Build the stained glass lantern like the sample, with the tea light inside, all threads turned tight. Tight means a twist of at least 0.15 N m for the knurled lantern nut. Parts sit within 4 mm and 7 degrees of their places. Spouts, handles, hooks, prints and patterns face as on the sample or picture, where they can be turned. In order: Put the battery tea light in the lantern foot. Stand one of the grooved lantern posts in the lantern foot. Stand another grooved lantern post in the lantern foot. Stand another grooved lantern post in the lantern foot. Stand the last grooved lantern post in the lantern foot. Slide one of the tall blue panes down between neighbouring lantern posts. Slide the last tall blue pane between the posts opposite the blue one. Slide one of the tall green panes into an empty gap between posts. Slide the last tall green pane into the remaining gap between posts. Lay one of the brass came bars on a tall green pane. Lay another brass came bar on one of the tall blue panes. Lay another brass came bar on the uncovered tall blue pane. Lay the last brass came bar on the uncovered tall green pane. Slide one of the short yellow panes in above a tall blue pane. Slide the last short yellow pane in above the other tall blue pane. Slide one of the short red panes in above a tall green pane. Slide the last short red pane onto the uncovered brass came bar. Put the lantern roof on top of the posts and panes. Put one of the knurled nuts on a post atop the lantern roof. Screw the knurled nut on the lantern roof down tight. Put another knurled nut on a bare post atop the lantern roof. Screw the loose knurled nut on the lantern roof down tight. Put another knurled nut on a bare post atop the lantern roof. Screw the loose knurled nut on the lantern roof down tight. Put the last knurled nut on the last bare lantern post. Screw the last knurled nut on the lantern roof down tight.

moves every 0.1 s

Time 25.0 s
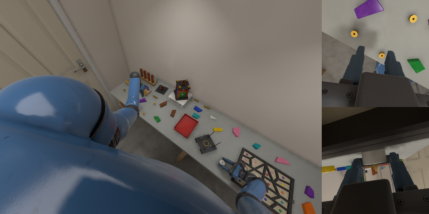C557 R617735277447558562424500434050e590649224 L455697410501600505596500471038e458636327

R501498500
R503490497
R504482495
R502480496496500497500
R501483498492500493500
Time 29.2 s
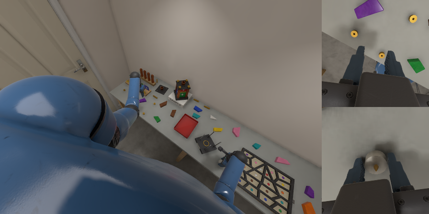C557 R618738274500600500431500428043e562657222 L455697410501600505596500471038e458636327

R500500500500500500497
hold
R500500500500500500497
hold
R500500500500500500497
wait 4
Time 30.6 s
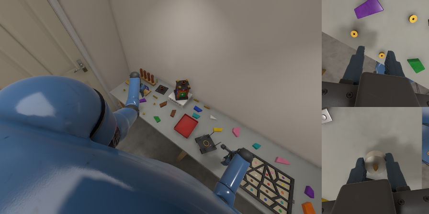C557 R618723276500600500431500428036e560657220 L455697410501600505596500471038e458636327

R496454519500508500500
R495456524500511501500
R494457526500513501500
R493459528500513500500
R489462529500513500500
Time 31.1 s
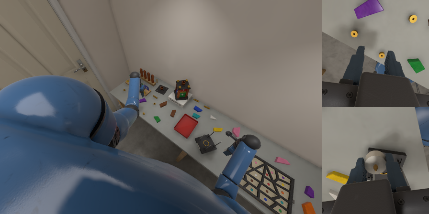C557 R615699289501600500417501444036e565655228 L455697410501600505596500471038e458636327

R481471532500513501500
R474481535500513501500
R469493536500513500500
R467502534500513500500
R472506526500510500500
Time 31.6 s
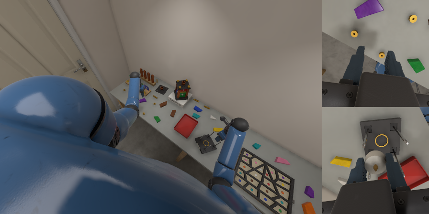C557 R601690307500600500406500466036e566653239 L455697410501600505596500471038e458636327

R480505518500507500500
R490503509501504501500
hold
R501500500500500500500
R501499500500500500500
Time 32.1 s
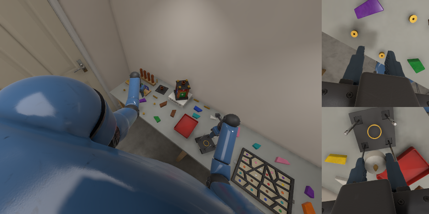C557 R595692313500600500404500473036e565652241 L455697410501600505596500471038e458636327

R500500499
R501507495
R502514491
R502523493
R501529497
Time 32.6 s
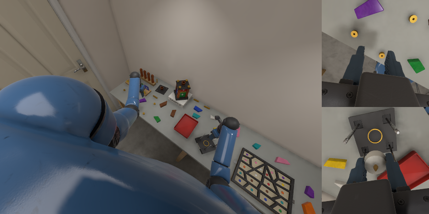C557 R596698310500600500404500473036e564653238 L455697410502600505596500471038e458636327

R500531499
R500532500
R500532500
R500531500
R500531500
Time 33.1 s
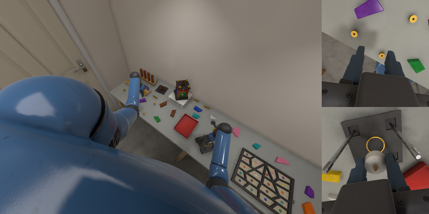C557 R596716310500600500404500473036e564654237 L455697410501600505596500471038e458636327

R500530500
R500526500
R499521500
R499512500
R500503500
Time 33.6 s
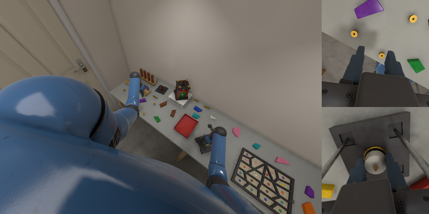C557 R596729310500600500404500473036e564653239 L455697410501600505596500471038e458636327

hold
hold
hold
hold
R500503500
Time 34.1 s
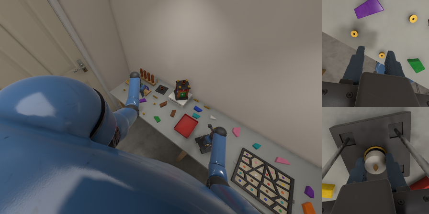C557 R596729310500600500404500473036e564653239 L455697410501600505596500471038e458636327

R500506500
R500507500
R500507500
R500504500
hold
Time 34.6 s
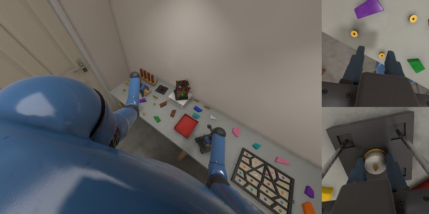C557 R596732310500600500404500473036e565653240 L455697410502600505596500471038e458636327

hold
hold
R499502499500500500512
hold
hold
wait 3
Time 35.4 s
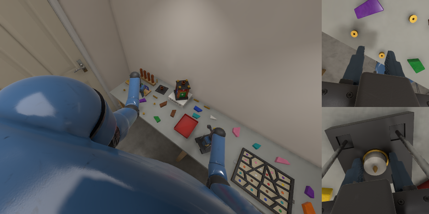C557 R596732310500600500404500473048e565653239 L455697410501600505596500471038e458636327

hold
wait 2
R500489500
R501477500
R500465500
R500456500
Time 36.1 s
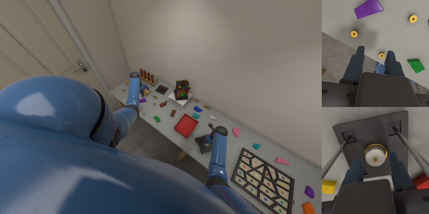C557 R596723310500600500404500473048e564653237 L455697410501600505596500471038e458636327

R500451500
R500450499
R500451500
R500453500499500500497
R500462500
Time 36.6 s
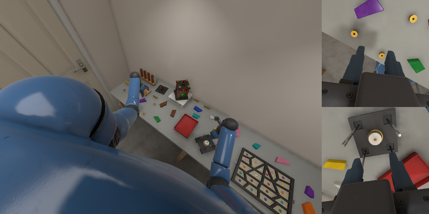C557 R596696310500600500404500473048e564653238 L455697410501600505596500471038e458636327

R500473500
R500486500
R500495500
R500499500500500500497
R500500500
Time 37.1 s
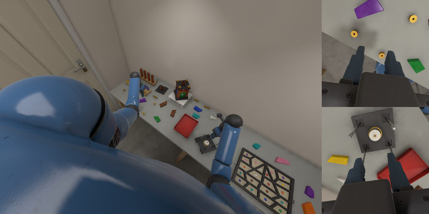C557 R596689310500600500404500473042e565653240 L455697410501600505596500471038e458636327

R500500500500500500497
hold
hold
B500502499
B501507496
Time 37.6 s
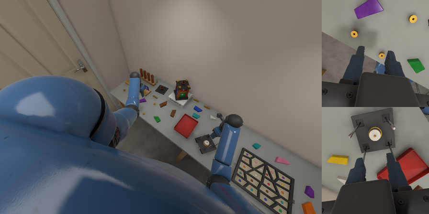C557 R596689310500600500404500473039e565653240 L454697410501600505596500471038e457636327

B503515492
B505524487
B506532483
B507539480
B509545476
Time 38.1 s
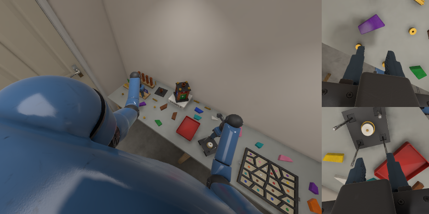C557 R596689310500600500404500473039e566653239 L454697410501600505596500471038e458636325

B511550473
B512554470
B512558468
B513560467
B513562466
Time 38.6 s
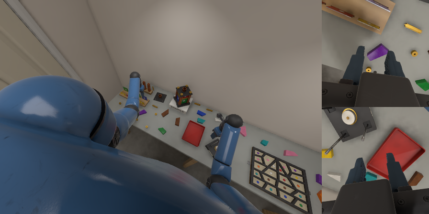C557 R596689310500600500404500473039e567653239 L455697410501600505596500471038e459636325

B513562466
B513562466
B513559468
B512557469
B511553471
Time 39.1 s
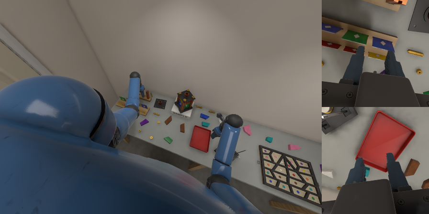C557 R596689310500600500404500473039e568653239 L455697410502600505596500471038e459636325

B510548473
B509542477
B507536481
B506529484
B504522488
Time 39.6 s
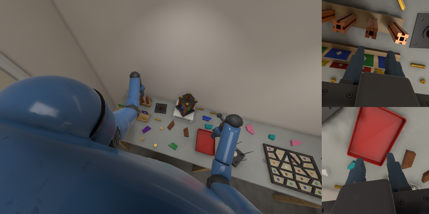C557 R596689310500600500404500473039e567653239 L455697410502600505596500471038e459636326

B503514492
hold
hold
hold
R501500498
